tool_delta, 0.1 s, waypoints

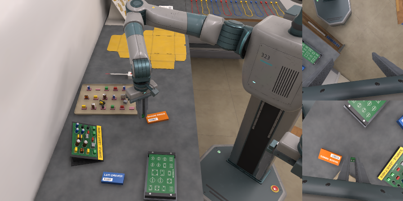R -35 864 830, 0 100 1, -87 0 -50, 15. L 348 630 338, 0 100 0, 73 0 -69, 128. Base. Camera 992, 0 68 73, 100 -1 0

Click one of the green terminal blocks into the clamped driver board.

R582513492500501471485 L500500500500500500500 B501501500
